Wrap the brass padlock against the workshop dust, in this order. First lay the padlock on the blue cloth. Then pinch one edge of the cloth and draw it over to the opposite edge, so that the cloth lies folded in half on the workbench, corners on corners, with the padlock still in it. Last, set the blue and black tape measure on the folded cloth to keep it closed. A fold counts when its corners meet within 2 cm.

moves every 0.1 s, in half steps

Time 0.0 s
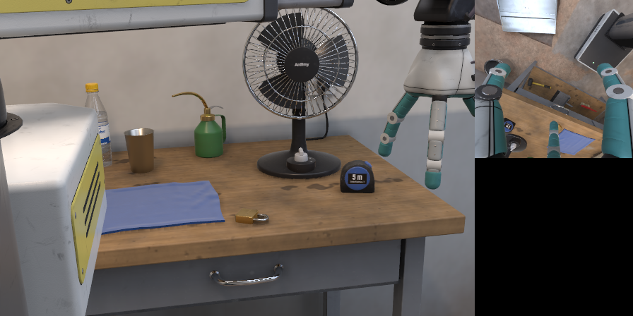C516 R564553431499600500401499485142t500418647i571541647m429541647e544492417

hold
R497500502502502496500t500504500i497498500m503498500
R491500508507504492500t500507500i494496500m506497500
R484498512511508487500t500510500i491495500m509495500
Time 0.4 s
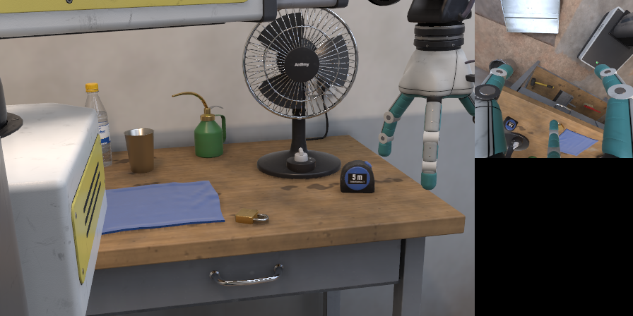C516 R562553432504600503401504488137t500423647i566538647m434538647e541492416

R478496517515514482500t500510500i491495500m509495500
R473492522519516480500t500509500i491495500m509495500
R471488526523518480500t500507500i491495500m509495500
R468486528523518480500t500505500i491495500m509495500
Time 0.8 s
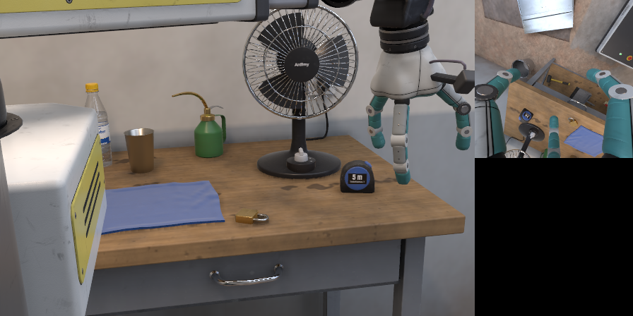C516 R558552437517597514402517500115t500434647i557533647m443533647e528492413

R466482529524520482500t500505500i491495500m509494500
R465480532525520483500t500506500i491495500m509494500
R463478533527520487500t500507500i491495500m509494500
R461478536529520490500t500508500i490494500m510495500
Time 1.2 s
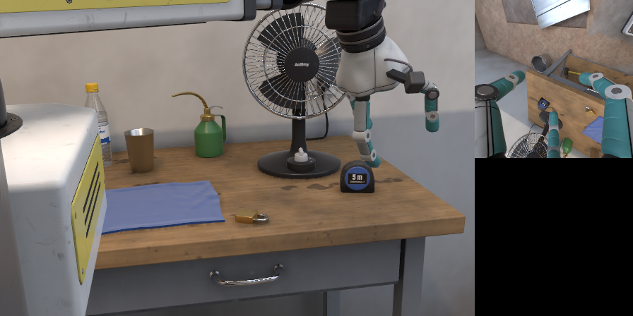C516 R550547445533589530406528522091t500442647i545526647m455525647e513492410

R460476539528522493500t500508500i490494500m510495500
R458480540527522498500t500508500i496497500m504498500
R457482541528522505500t500508500i496498500m504497500
R456486544528520512500t500508500i497498500m503498500
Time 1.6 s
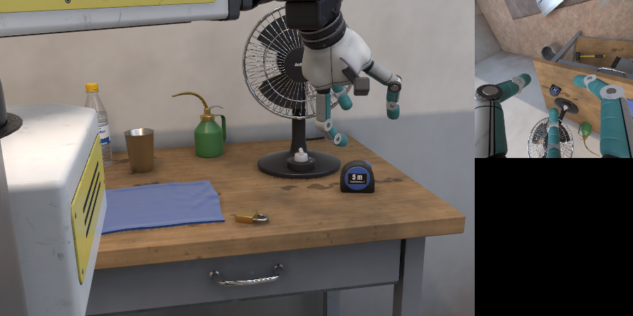C516 R541543454539582541412521542074t500452647i538522647m462522647e501492410

R458492543524520518500t500504500
R459498542522518522500t500505500
R460500539518516524500t500502499i497499499m503499499
R462500538518514527500t500508498i490495497m510494497
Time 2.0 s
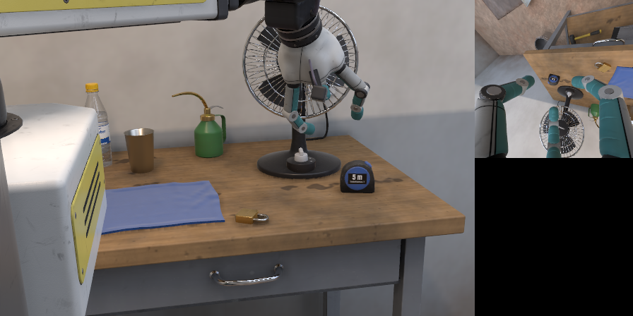C516 R531542463531581549417499556066t500457647i535520647m465520647e496492414

R463500540517516529500t500502500i500500499m500500499
R461502541514518529500t500501500i502501500m498501500
R458502543511518528500t500499501
R453500547510520526500
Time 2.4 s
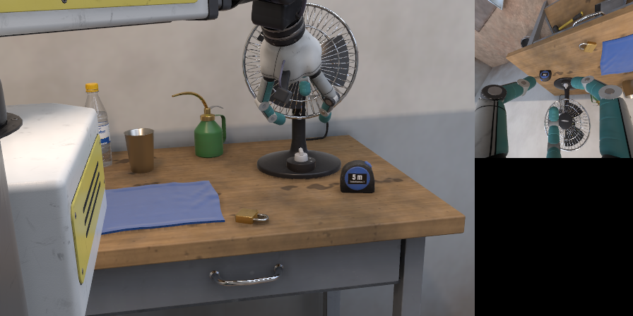C516 R522542472521582553428476565064t500459646i534520646m466520646e495492419

R449500552508526523500
R446500554507528521500
R446500554507528521500
R447502553507528521500
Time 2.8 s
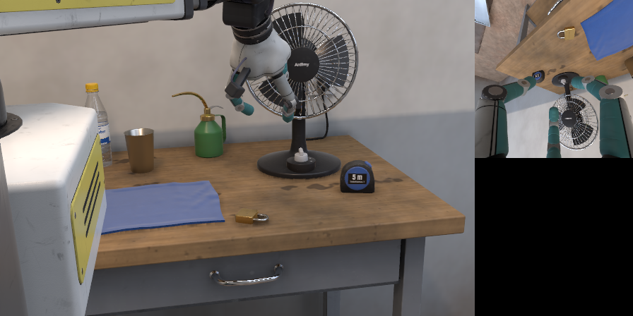C516 R510542484519582554448462577065t500459647i535520646m465520646e488492428

R446502554505528520500
R447504553504528519500
R452502548504528519500
R461502541503522514500
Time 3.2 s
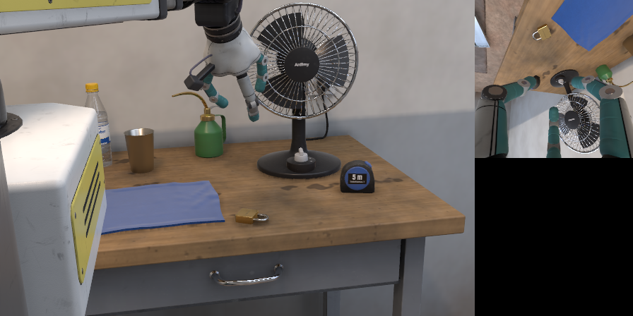C516 R499543495519583552471454584065t500459647i535520646m465520646e479492439

R470502531502516511500
R482502517501510506500
R494500506
hold
R500500500
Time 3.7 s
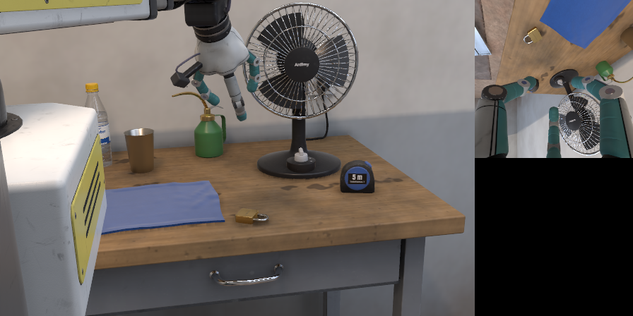C516 R496543498520584551478453586065t500459647i535520646m465520646e476492444

hold
R500504500
R500512500e500512500
R500524500e500522500
R500534500e500534500
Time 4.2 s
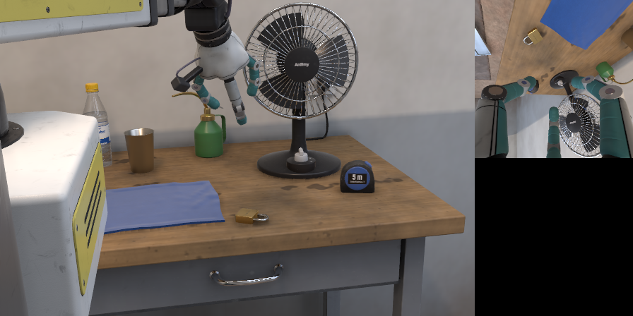C516 R496546498519584551478453586065t500459647i535520646m465520646e476495444

R500544500e502540503
R500554500e503544505
R500556500e504544507
R500556500e503544505
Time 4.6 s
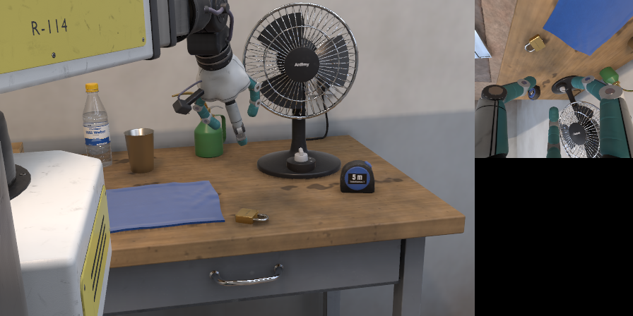C516 R496556498519585550478454586065t500459647i535520646m465520646e476504444

R500554500e502544503
R500552500e501544502
R500552500e500544500
R500554500e501544502
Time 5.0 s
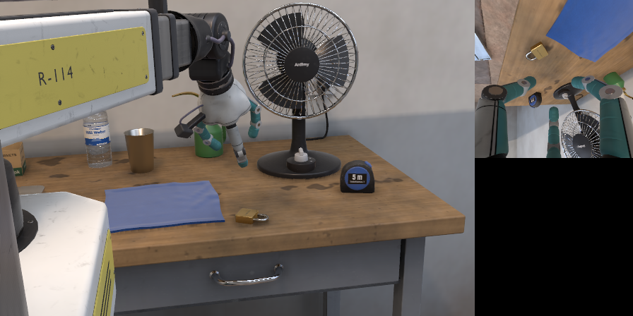C516 R496566498519585550478454586065t500459647i535520646m465520646e476514444

R500552500e501544502
R500554500e501544502
R500554500e501544502
R500552500e501544502
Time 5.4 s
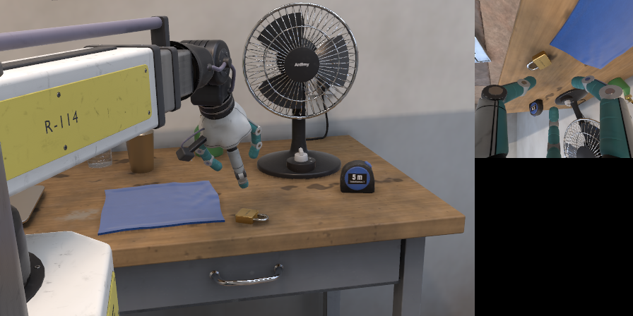C516 R496576498519585549478455586065t500459647i535520646m465520646e476524444

R500552500e500544500
R500552500e501544502
R500550500e500544500
R500542500e500544496
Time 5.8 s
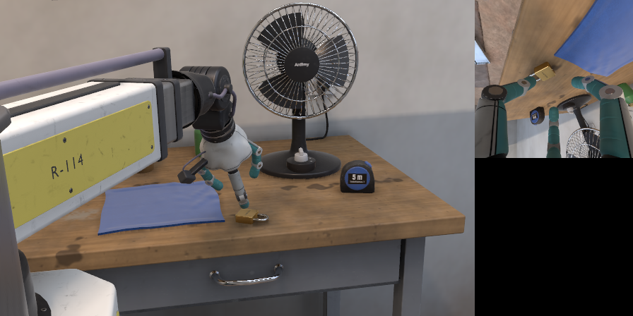C516 R496586498519585550478454586065t500459647i535520646m465520646e476534444

R500530500e499534494
hold
hold
hold
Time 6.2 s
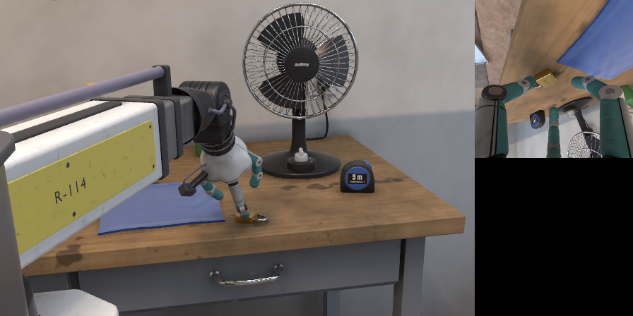C516 R496590498519584551478453585065t500459647i535520646m465520646e476538443

hold
R500500500498492497500
R502500499497484490500
R503500498494476485500
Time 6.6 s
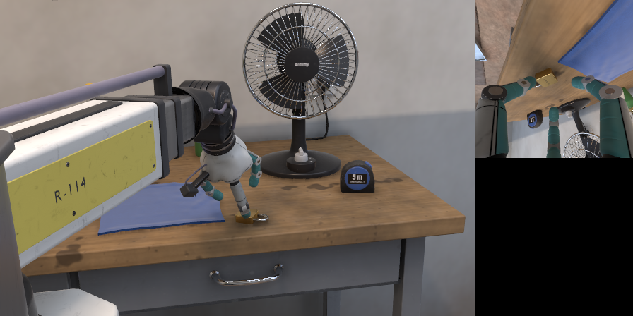C516 R496590498519584551474454585065t500459647i535520646m465520646e476538443

R503500498492472482500
R503500498494470481500
R503500498494470481500
R503500498494470481500
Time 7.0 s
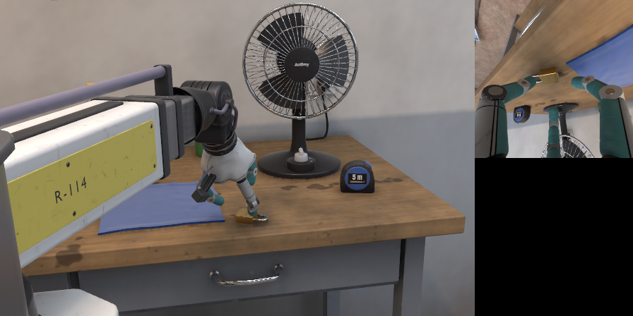C516 R497590498520584551448465578065t500459647i535520646m465520646e477538443

R503500498492470482500
R503500498492470482500
R504500500493470479500
R504500500493468479500
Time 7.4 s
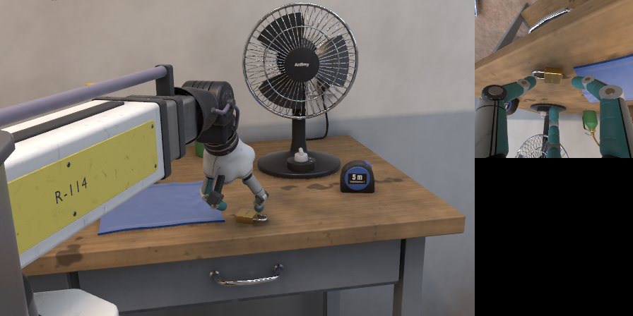C516 R498590497520584551427478565065t500459647i535520646m465520646e477538443

R504500500492468482500
R506500499492470482500
R507502500492472482500
R510510506487476489500
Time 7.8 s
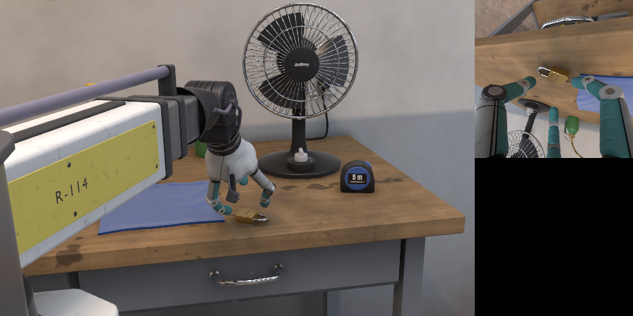C516 R499590497520584550412493547065t500459647i535520646m465520646e478538443

R512520509478484499500
R511528515473492506500
R506530515468498512500
R504528511464500514500
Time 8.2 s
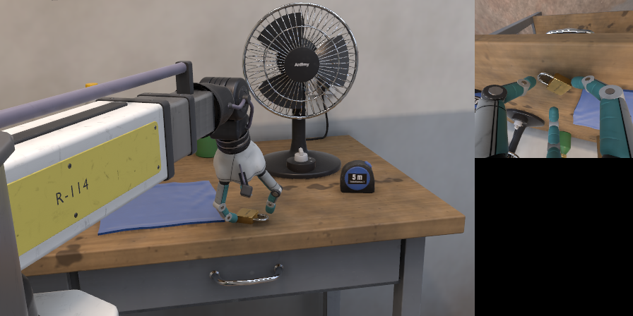C516 R501595499515591538408499540065t500459647i535520646m465520646e484539455

R503522510464500514500
R502516508467502514500
R502512508467502514500
R504508507472500511500i503501503
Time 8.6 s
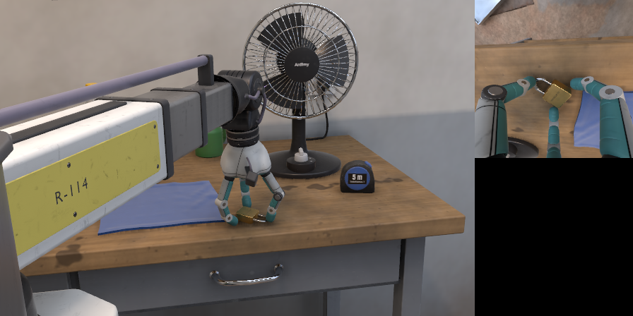C516 R501599500503599510409499541063t500459647i532519645m465520646e490538471

R503504505481500506500i504501503
R501502502490500503500i504501503
Ri505501502
Rt500501500i506501502
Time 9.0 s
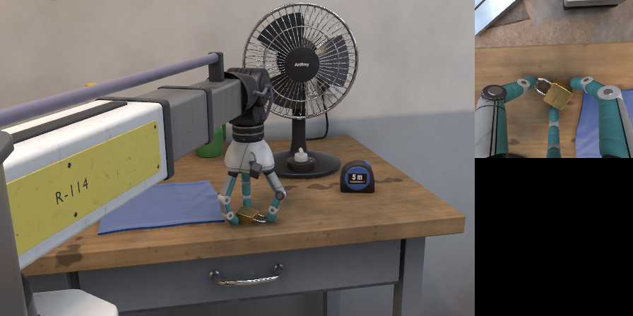C516 R502600500500600500409500540064t500459647i532520646m465520646e493538478

Rm500500501
Ri507501502
R499500498507500496500i508501502
R498500497515500494500
R498498497525500491500t500502500i509501502
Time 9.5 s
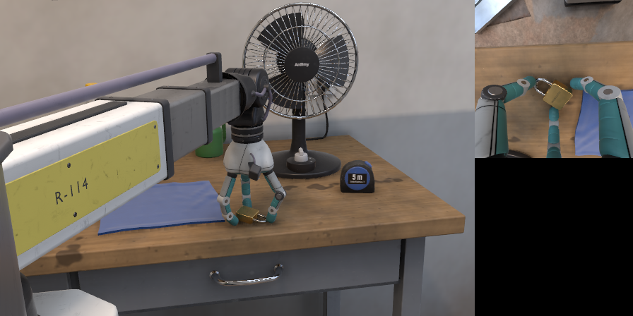C516 R501600500501600504409499540063t500459647i532519646m465520647e492538475

R500494496531500487500
R500488496537500484500i510503503
R498482497538500483500t500501499i511503503
R497476499537500484500
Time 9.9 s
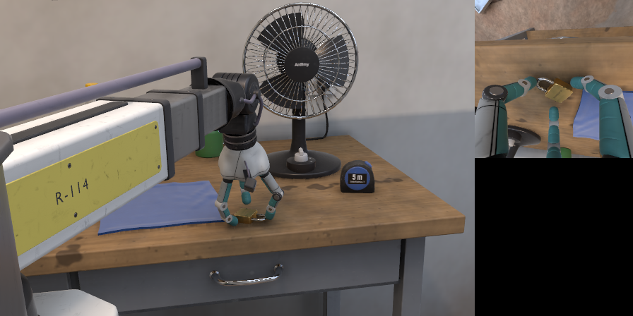C516 R501597500509596527408498540064t500461647i535519646m465520647e487539461

R491470501537500484500t500499500i509504502
R485466502536502486500i505503501
R480468502530508492500i496499499
R485480502520516502500i493498498
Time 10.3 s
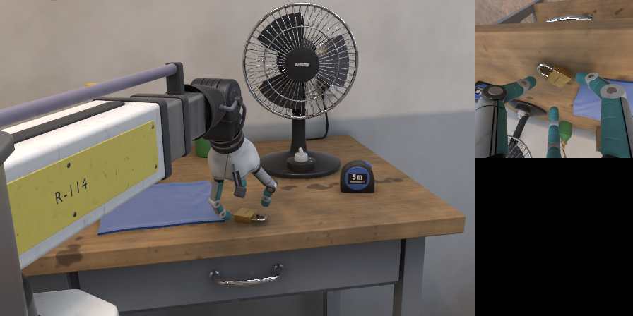C516 R499591501518586548409496542070t500460647i543522648m465520647e479538448

R491492501512526514500i493498498
R497498499510530517500
R497500499508530518500
R497500499508530518500i499500500
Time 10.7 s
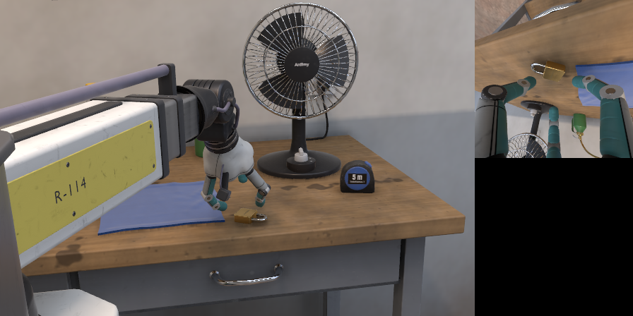C516 R497590501519584551421482559066t500460647i536520646m465520647e477538446

R499500498508530518500
R499500498505530518500
R499500498505530518500
R499500498508530518500
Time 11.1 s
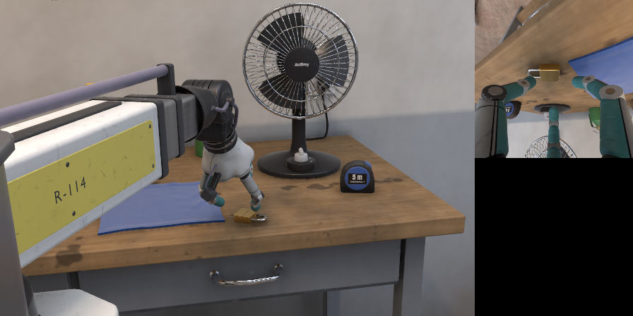C516 R497590501520584551440469574065t500460647i536520646m465520647e477538446

R499500498508530518500
R499500498506528519500
R499500498506528519500
R501500497507530517500
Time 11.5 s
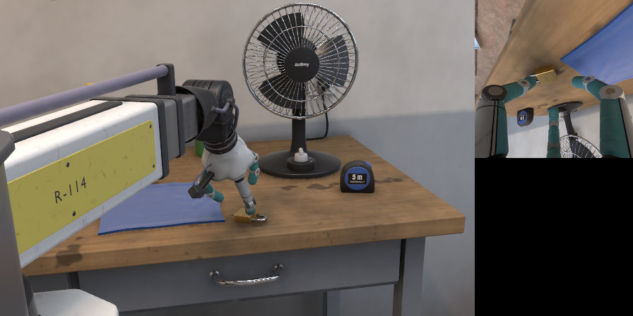C516 R497590500519584551460459582065t500460647i536520646m465520647e477538446

R501500497507530517500
R499500498507528517500
R501500497507526517500
R501500497505522513500
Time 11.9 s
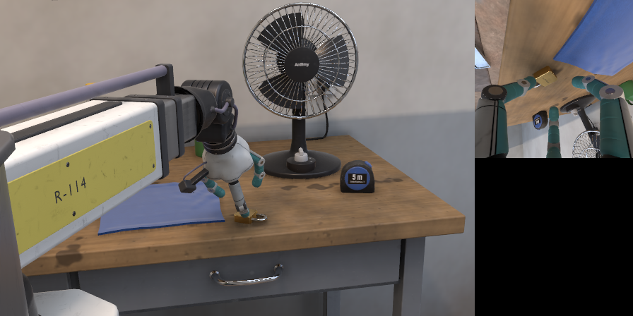C516 R497590500519584551487451586065t500460647i536520646m465520647e477538445

R500500500503516510500
R500500500501508506500
hold
R500500500500500500500
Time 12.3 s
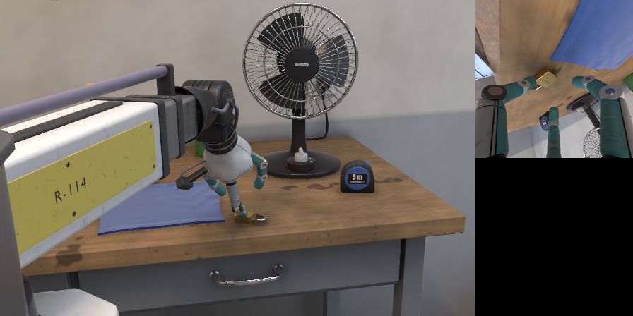C516 R497590500519584551496449586065t500460647i536520646m465520647e477538445

hold
hold
R501506502493496500500
R500514504487492501500
R501520509480490502500
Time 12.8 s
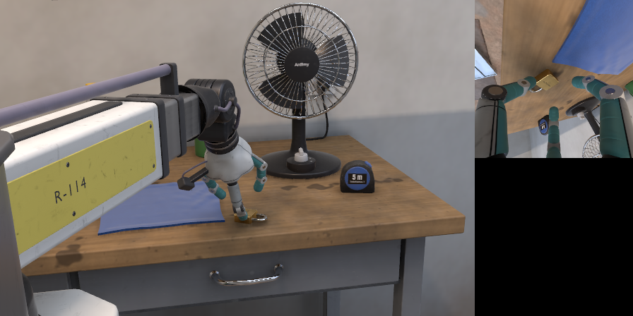C516 R497592500517587546493455589065t500460647i536520646m465520647e478538448

R501524509474488503500
R502524511471490505500
R503524510471496510500
R502520508469500511500
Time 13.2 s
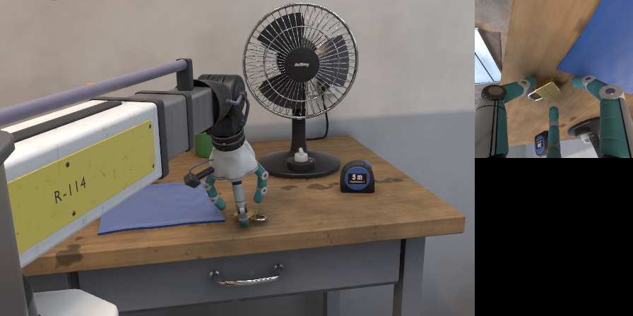C516 R497597501510596527490474596065t500460646i536521646m465520647e482538460

R501516506469500511500
R502514508470500512500
R501510509473500513500t500496502
R501506509480500509500t500494502
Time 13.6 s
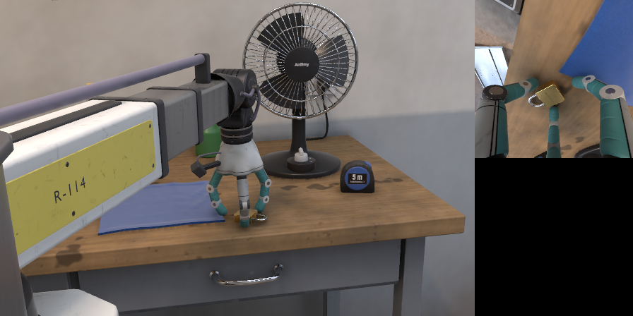C516 R498600502502600505490496599063t500463645i535520646m465520647e488538475

R501504506487500505500t500493502
R501502502492502502500
Rt500495502i500502502
R500500500t500497501
